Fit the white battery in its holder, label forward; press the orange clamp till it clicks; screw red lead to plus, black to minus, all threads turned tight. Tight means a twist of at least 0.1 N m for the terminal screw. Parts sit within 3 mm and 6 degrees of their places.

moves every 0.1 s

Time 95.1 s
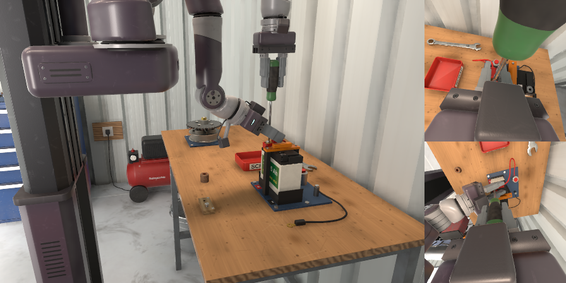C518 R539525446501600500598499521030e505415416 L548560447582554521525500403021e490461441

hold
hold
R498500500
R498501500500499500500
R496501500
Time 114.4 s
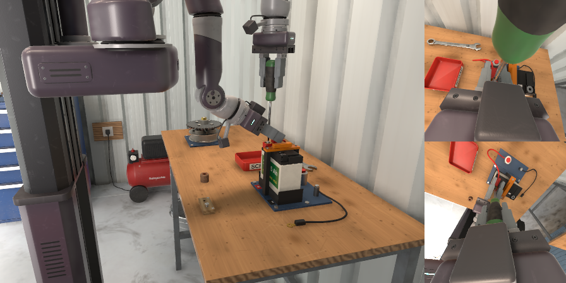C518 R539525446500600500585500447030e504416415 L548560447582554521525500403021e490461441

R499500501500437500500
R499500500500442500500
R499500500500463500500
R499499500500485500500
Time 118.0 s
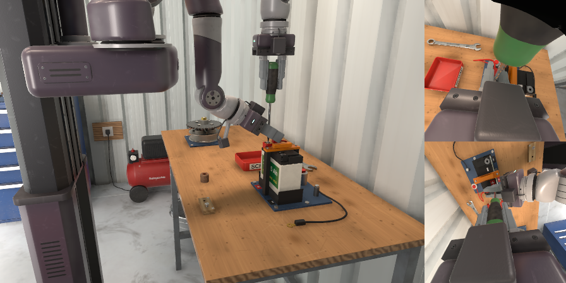C518 R539526446500600500400500495030e505416416 L548560447582553521525500403011e490461441

R498503498499535500500
hold
R498503499500504501500
hold
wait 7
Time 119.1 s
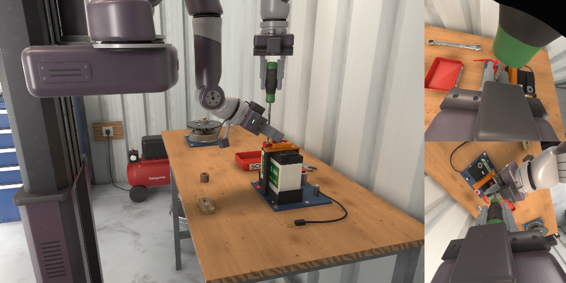C518 R539526446500600500401500515030e505416416 L548560447582553521525500403011e490461441

R498501499500497501500 L499499499500500500519
R498499499500494501500
R498496499499494501500
R498491499
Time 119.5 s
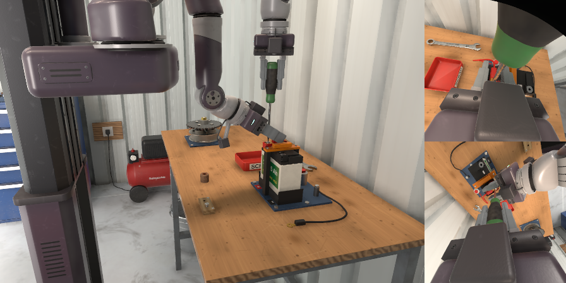C518 R539526446500600500400500509030e505416415 L548560447582553521525500403030e490461441

R498481500
R499473500
R499467500
R499466498500498500500
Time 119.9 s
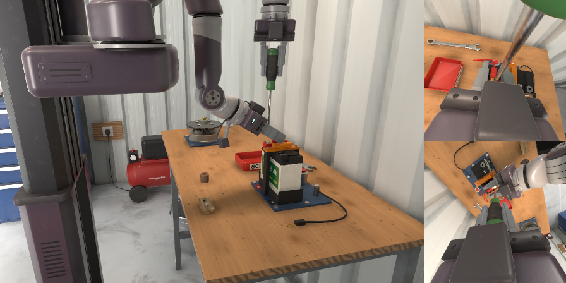C518 R538516445499600500400499508030e501411412 L548560447582553521525500403030e490461441

R500473487500485500500
R500484474500470500500
R500494463500458500500
R500499458500452500500
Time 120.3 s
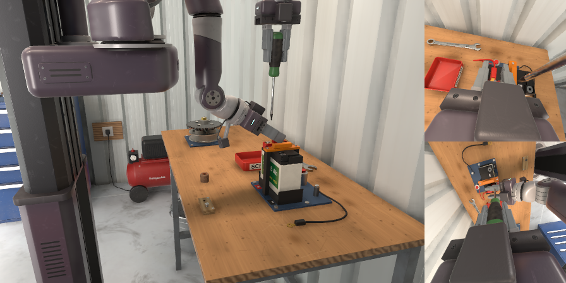C518 R539508436500600500404500472030e497406405 L548560447582553521525500403030e490461441

R500502455500450500500 L499496500
R500503455500450500500 L499491500
R500503456499449500500 L499485500
R500502456499449500500 L499481498500501500500
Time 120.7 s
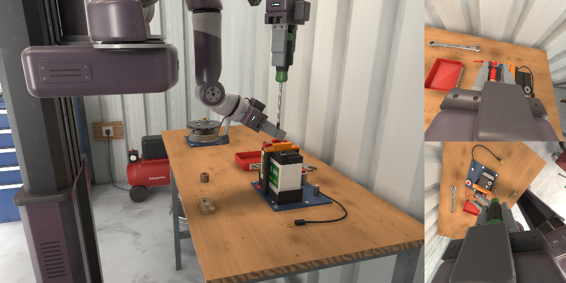C518 R540510418500600501447501415030e495404396 L548557446582553521525500403030e490458441

R500502456499449499500 L502485487499507500500
R500502455499449499500 L505492474498513500500
R500503455499449500500 L505495462496519500500
R501503455499449500500 L504494454495523499500
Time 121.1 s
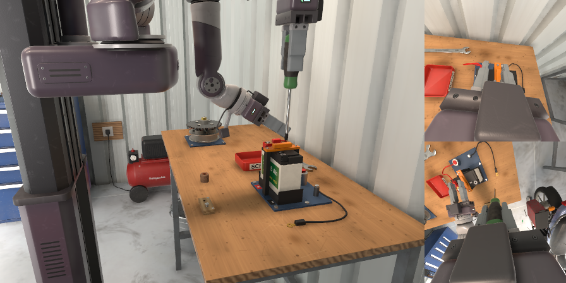C518 R540511402500600501508501400030e494403389 L549552439584554509512498401030e489454442

R501503456499449499500 L500495449495526499500
R500502456499449499500 L495496448495527500500
R500502456499449499500 L491496449495527500500
R500502456499449499500 L488497453494526500500
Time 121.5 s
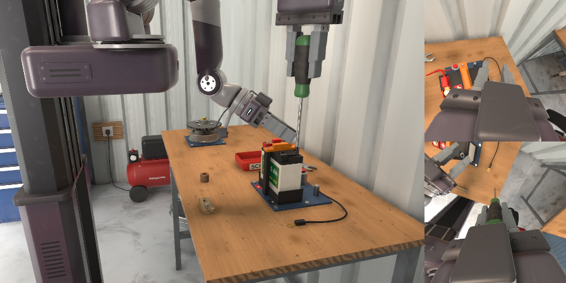C518 R541512381501600501578500438030e495403382 L549550416581552472472491404030e488453442

R501503457498451499500 L486498460495523500500
R501503459498454500500 L485499469496518501500
R500502468499462500500 L483504483497509506500
R500500478499473499500 L481510496499502512497
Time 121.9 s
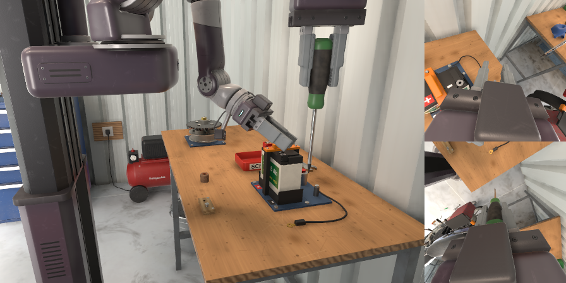C518 R542513366500600501600500492030e497404375 L544550403571551451451486414030e488454442

R499499489499486499500 L478514503500497516497
R499499497499495500500 L475517505501495519500
R499499500 L472519506502492522500
L470521507503491524500
